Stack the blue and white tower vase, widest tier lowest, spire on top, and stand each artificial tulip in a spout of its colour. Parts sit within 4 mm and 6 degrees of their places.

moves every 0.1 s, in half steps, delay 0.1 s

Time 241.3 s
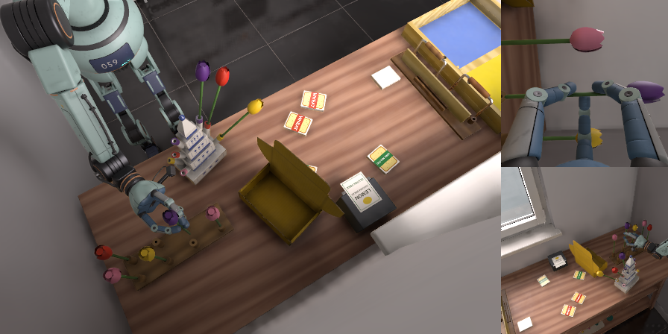C569 R451693292576500435465416459018t500477646i520510647m495503644e391623379

R478432579507488492500
R477432583508488490500
R477432583508488490500
R477430583508488490500
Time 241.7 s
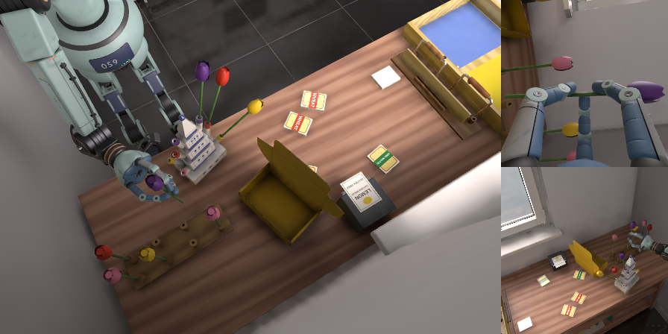C569 R446677312581498442463421451018t500477646i520510647m495503644e386601389

R478432581509488490500
R478432581509486490500
R478434581507486492500
R482452574505490491500
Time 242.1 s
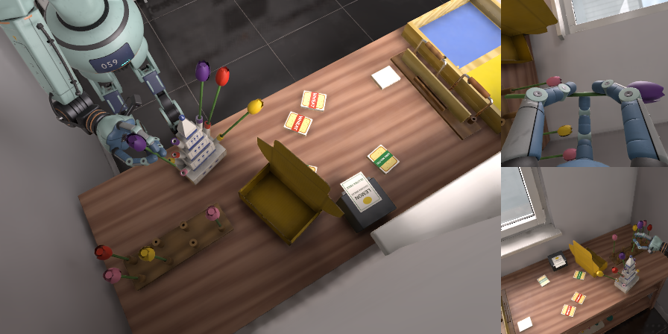C569 R442664328585496448462427443018t500477646i520510647m495503644e382590397

R488472561504492493500
R495496541504494495500
R501512523
hold
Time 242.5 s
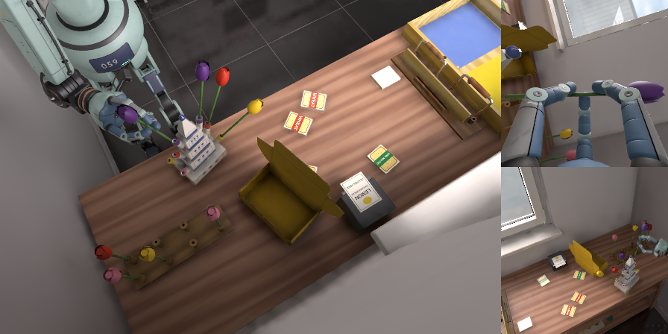C569 R439660340587494452462430439018t500477646i520510647m495503644e380583404

R501504503500498500500
hold
hold
R498508499
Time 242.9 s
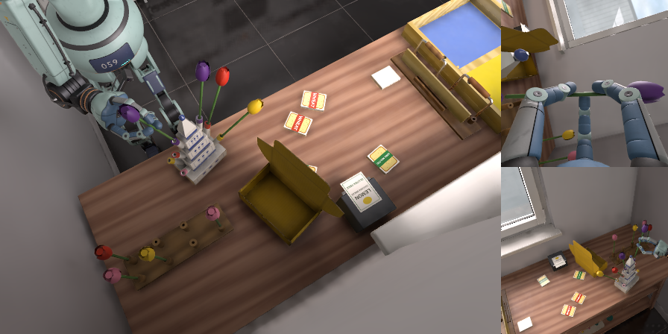C569 R440661340588494452462430439018t500477646i520510647m495503644e380584403

R499514502
R501516503
R503518503
R503522505
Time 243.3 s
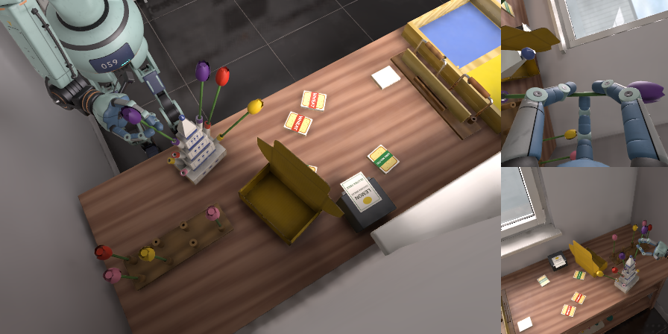C569 R440663341588494452462430439018t500477646i520510647m495503644e381585402

R503526505
R504530506
R506532506
R506532506
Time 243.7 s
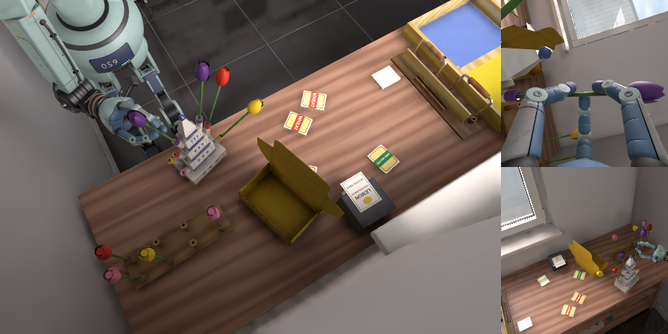C569 R440669342588494452462430439018t500477646i520510647m495503644e382589398

R505528504
R503520503
R501510503
hold
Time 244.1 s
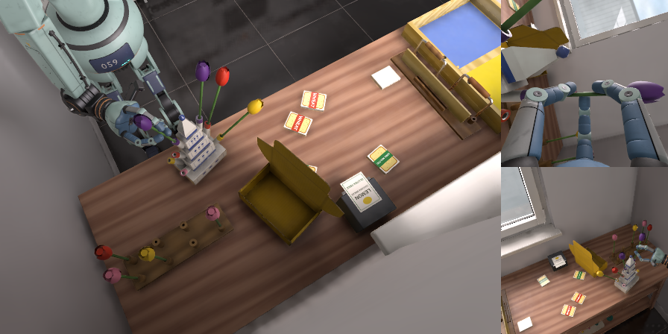C569 R441675343588494452462430439018t500477646i520510647m495503644e384594394

hold
hold
Rm497501500
hold
Rm497502500
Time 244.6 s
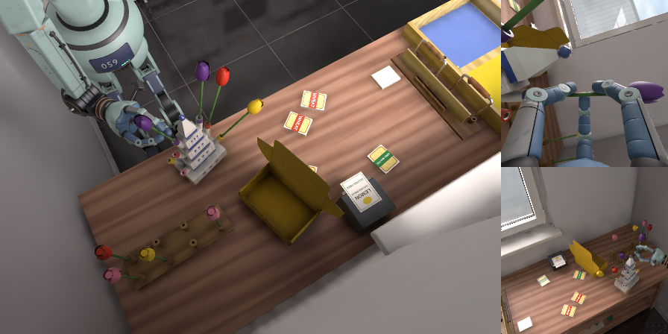C569 R441675343588494452462430439020t500477646i520511647m493504644e384594394

Rm498502500
Rm498502500
Rm498502500
Rm497501500
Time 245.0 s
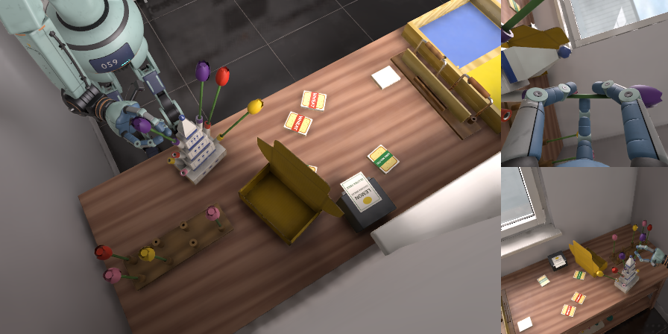C569 R441675343588494452462430439021t500478646i519511647m491506644e384594394

Rm497501500
Rm497502500
Rm496502501
Rm495503502
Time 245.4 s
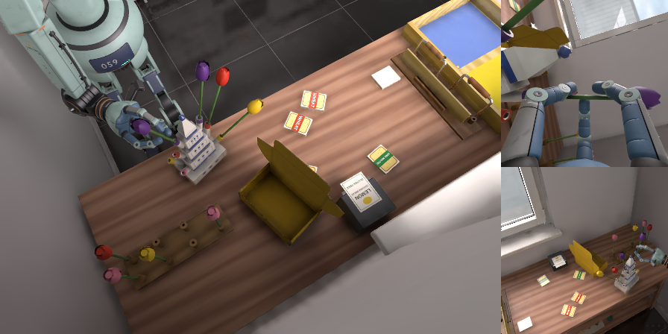C569 R441675343588494452462430439023t500478646i519511647m487507644e384594394

Rm495503502
R499500502
R492500510m498501501
R481500519
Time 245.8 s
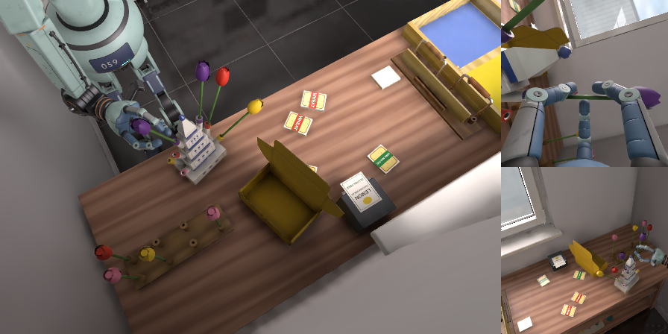C569 R441675343588494452462430439027t500478646i519511647m483510646e384594394

R459502529
R444506530
R451514514
R470526490
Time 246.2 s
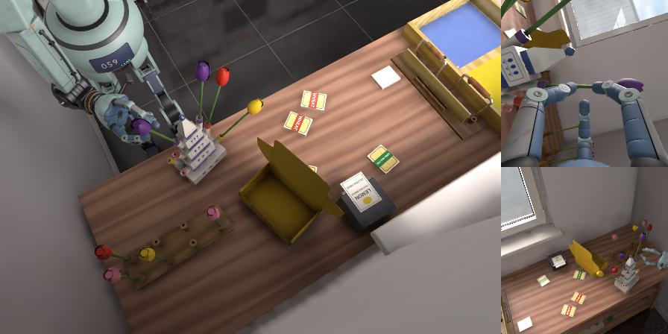C569 R432676349588494452462430439028t500478646i519511647m482510646e379593393

R490542461
R503554440
R511564428497498503500
R519570422494496504500
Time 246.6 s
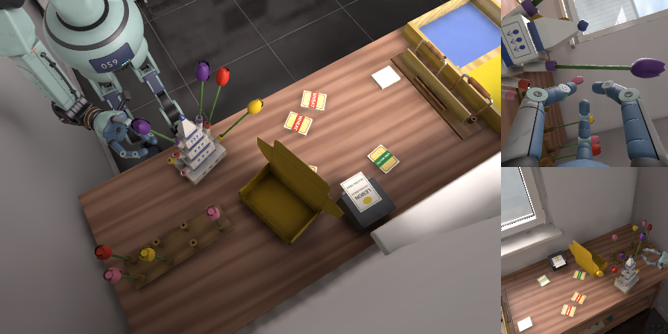C569 R431687338588494453463429439028t500478646i519511647m482510646e377606384

R532564420489492507500
R543558419486488512500
R551556422485488514500
R553558423486488512500
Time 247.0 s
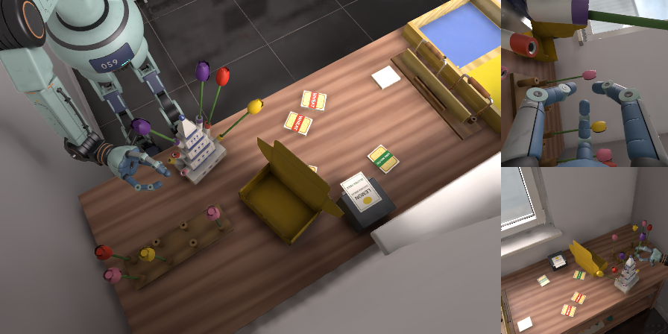C569 R440701320592496462473421444028t500478646i519511647m482510646e380622376

R554558425486488512500
R555556428486490512500
R564542441489494509500
R568528453494496506500
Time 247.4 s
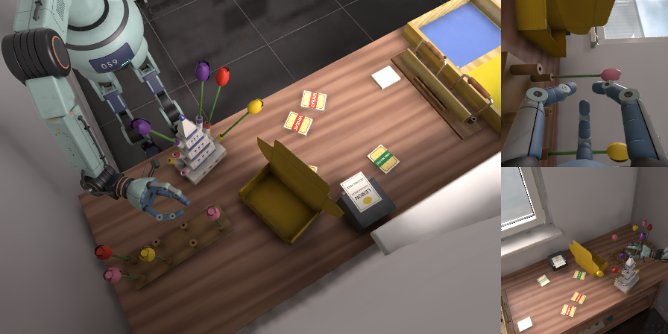C569 R450712307595499470483415450028t500478646i519511647m482510646e383637373

R559514469
R539504483
R519498494
hold
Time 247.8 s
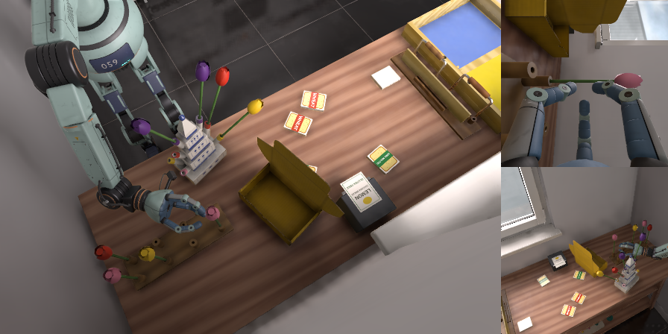C569 R461715301596500471486414452028t500478646i519511647m482510646e388647373

hold
R511500497
R525500495
R536502493
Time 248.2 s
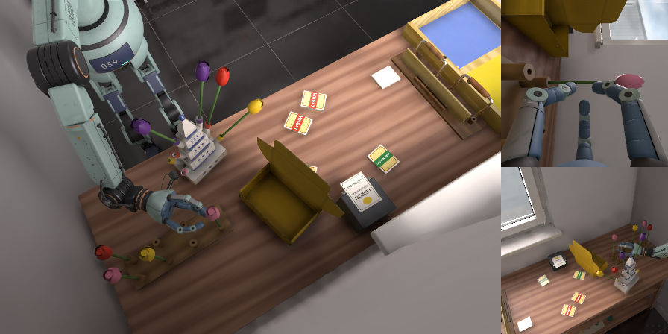C569 R463715300596500471486414452028t500478646i519511647m482510646e390648373

R544502489
R538500487
R527498490
R512500496
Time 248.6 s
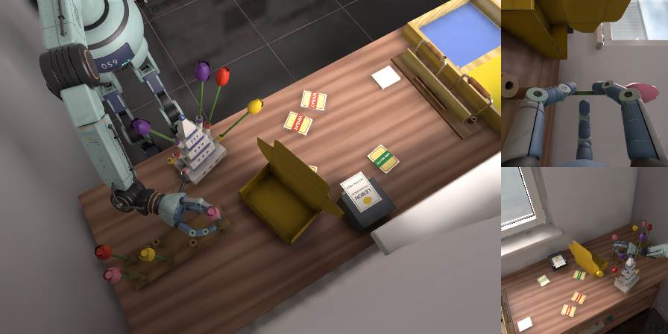C569 R471715298596500471486414452028t500478646i519511647m482510646e393651374

R503500499
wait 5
Rm503499500
hold
Rm503498500
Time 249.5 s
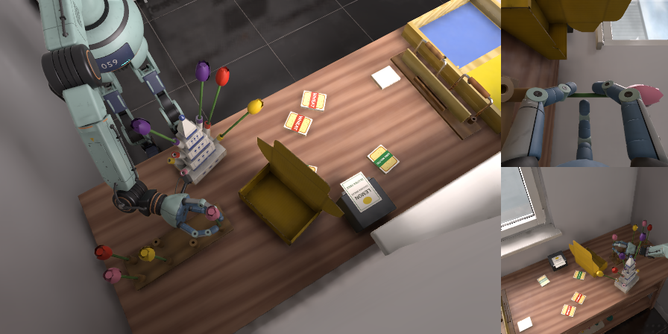C569 R472715298596500471486414452026t500478646i519511647m484510646e394652374

Rm503498500
Rm503498499
Rm504498499
Rm504498499
Rm504498499
Rm504498499
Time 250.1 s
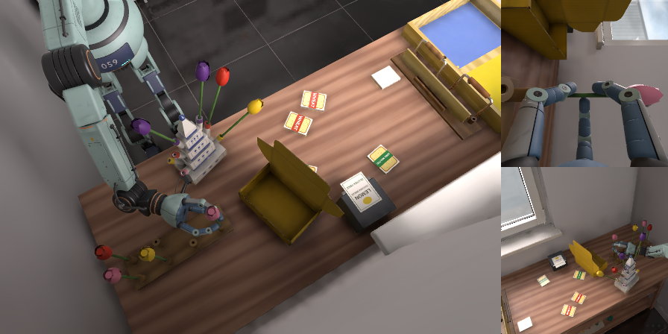C569 R472715298596500471486414452022t500478646i519511647m489507645e394652374

Rm504497499
Rm504497499
Rm504497498
R500498500m505497497
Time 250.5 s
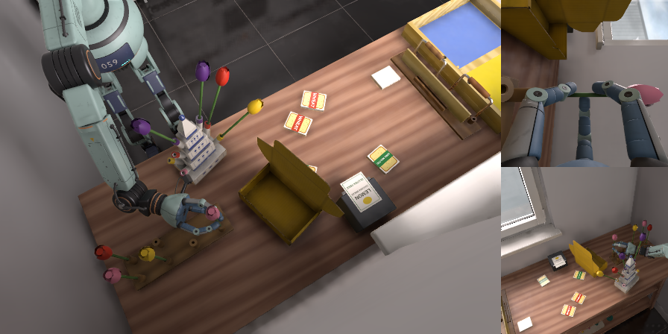C569 R472715298596500471486414452020t500478646i519511647m492505645e394652374

R500492500m505497497
R500482500m506497497
R500466500m505497497
R500454500m505497497
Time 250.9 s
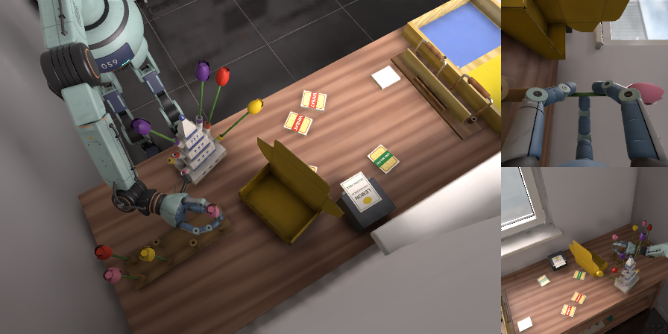C569 R472713298596500471486414452019t500477646i520510647m494504644e394650374

R500446500m505497497
R500448500
R500460500
R500476500
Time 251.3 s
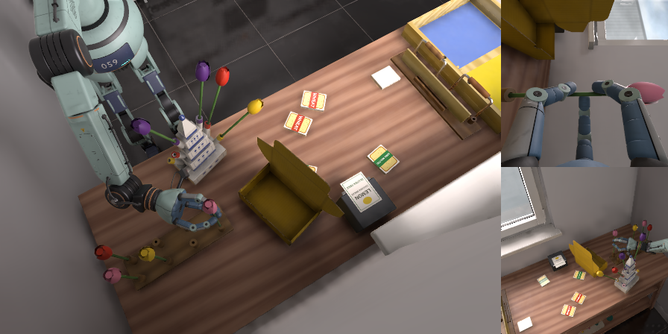C569 R472701298596500471486414452019t500477646i520510647m494503643e393638376

R500490500
hold
hold
R491496503503500499500
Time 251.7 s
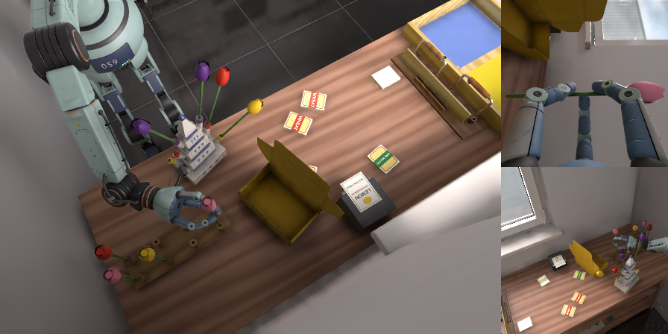C569 R472699298596501471486414452018t500477646i520510647m495503643e393637376

R477490507509502499500
R460482512518502497500
R448478517525502495500
R446478518531504495500
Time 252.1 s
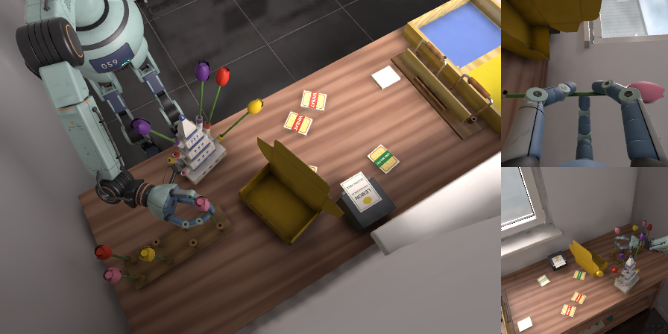C569 R467697299595501470484418446018t500477646i520510647m495503643e391632376

R450480517533506494500
R453486520536504493500
R451492526536504493500
R450498524535504495500
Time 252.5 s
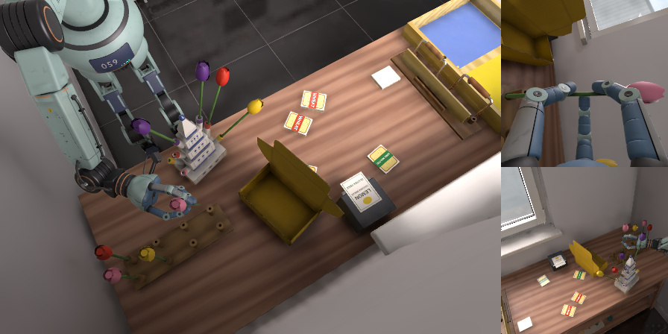C569 R455693303594505467478434428018t500477646i520510647m495503643e386622378

R449502521535504495500
R452506518533504494500
R456508517530504493500
R468514519523502495500
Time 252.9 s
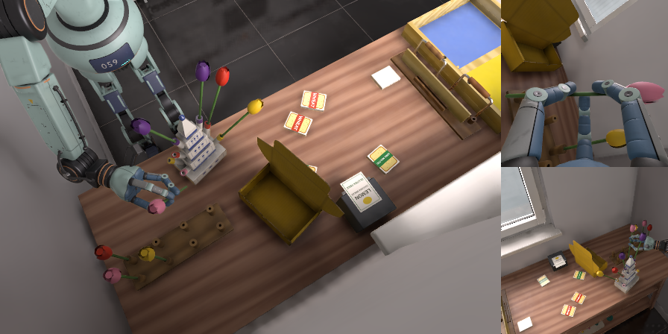C569 R444693308593510465473456414018t500477646i520510647m495503643e380615379

R479520520518502497500
R491524520
R500522519
R503514511
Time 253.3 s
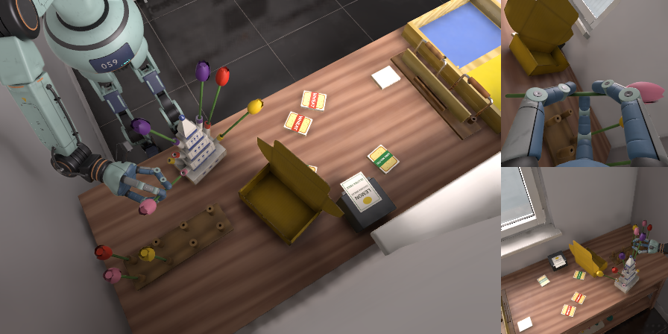C569 R439697313593512465470469410018t500477646i520510647m495503643e378615379

hold
hold
hold
R501506504
R501512509
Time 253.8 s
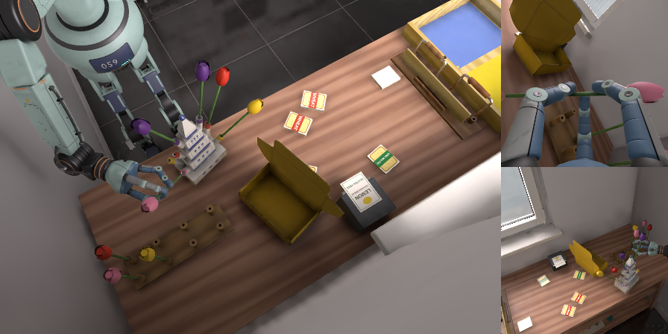C569 R439699314593512465470469410018t500477646i520510647m495503643e378615379

R503514511
R503514511
R504516514
R503520516
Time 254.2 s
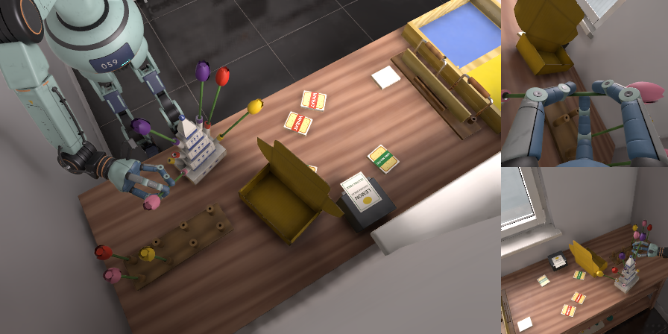C569 R440701316593512465470469410018t500477646i520510647m495503643e379617378

R504524520
R504526520
R504524520
R505520516
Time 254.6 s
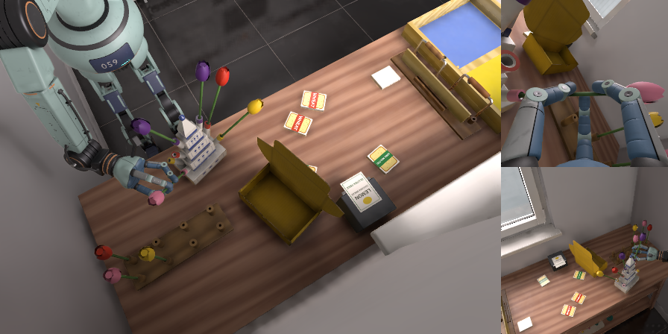C569 R441706320593512465470469410018t500477646i520510647m495503643e380619378

R504514512
R502510507
hold
hold
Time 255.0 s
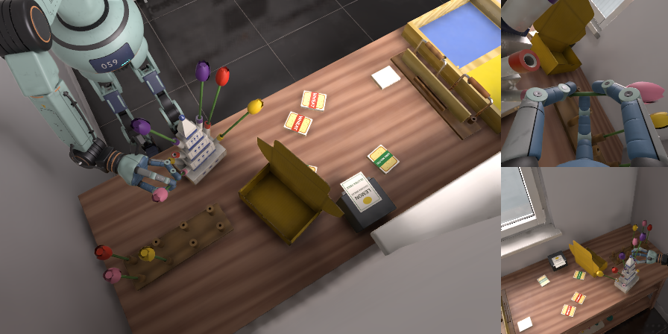C569 R441710323593512465470468410018t500477646i520510647m495503643e381621377

hold
Rm497501500
hold
Rm497502500
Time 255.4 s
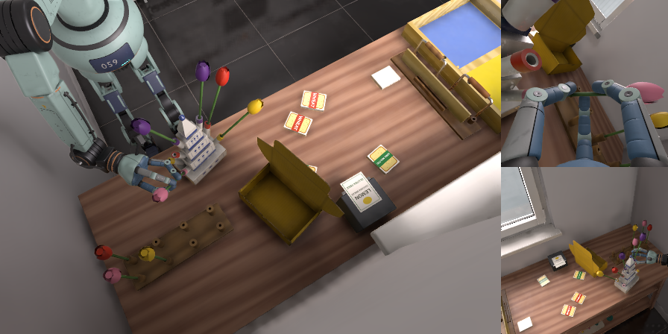C569 R441710323593512465470469410020t500477646i520511647m492504644e381621377

Rm498502500
Rm498502500
Rm498502500
Rm497501500
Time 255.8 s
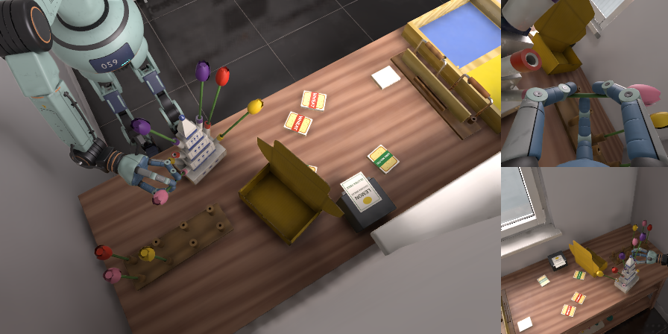C569 R441710323593512465470469410021t500478646i519511647m490506644e381621377

Rm497501500
Rm497501500
Rm497502500
Rm495503502
hold
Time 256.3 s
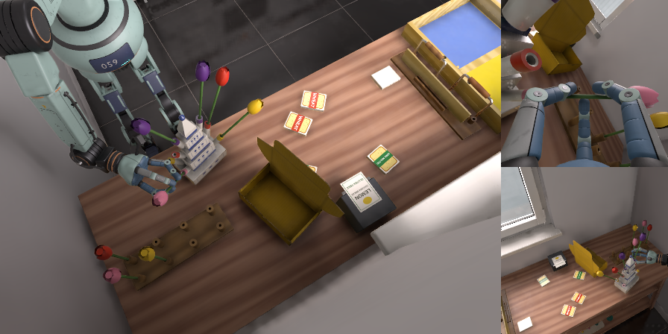C569 R441710323593512465470469410024t500478646i519511647m487507644e381621377

R497500501m497502502
R491496508
R479492514m499501501
R456490519
